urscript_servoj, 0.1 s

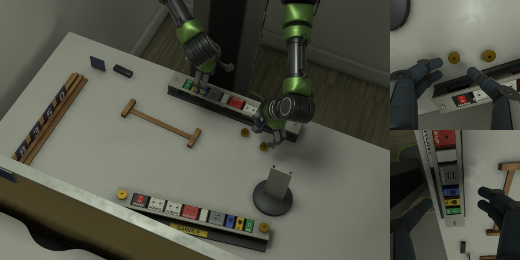R joints -45 -6 85 31 -104 52, 239 16 112, 0 0 -100, 99 -12 0, 73, tips 0 -46 145, 12 44 147, -12 44 146. L joints 15 -5 76 26 -102 41, 349 245 72, 0 0 -100, -54 -84 0, 39, tips 0 29 145, 12 -27 147, -12 -28 147. Torso joints 825. Base. Camera 1329 262 1543, -53 -13 -84, -30 95 4
servoj([-0.7845, -0.1133, 1.4854, 0.5489, -1.8142, 0.9132]) # right
rq_move(107) # right
set_thumb([0.000, -0.046, 0.145]) # right
set_index([0.012, 0.044, 0.147]) # right
set_middle([-0.012, 0.044, 0.146]) # right
servoj([0.2671, -0.0853, 1.3326, 0.4569, -1.7842, 0.7073]) # left
rq_move(176) # left
set_thumb([0.000, 0.029, 0.145]) # left
set_index([0.012, -0.027, 0.147]) # left
set_middle([-0.012, -0.028, 0.147]) # left
set_torso([0.825])
set_base([0.000, 0.000, 0.0000])

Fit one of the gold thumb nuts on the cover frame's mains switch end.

set_thumb([0.000, -0.045, 0.145]) # right
set_index([0.012, 0.045, 0.147]) # right
set_middle([-0.012, 0.045, 0.146]) # right
servoj([0.2643, -0.0639, 1.2633, 0.4541, -1.7400, 0.6881]) # left
rq_move(184) # left
set_thumb([0.000, 0.025, 0.145]) # left
set_index([0.012, -0.024, 0.146]) # left
set_middle([-0.012, -0.024, 0.146]) # left
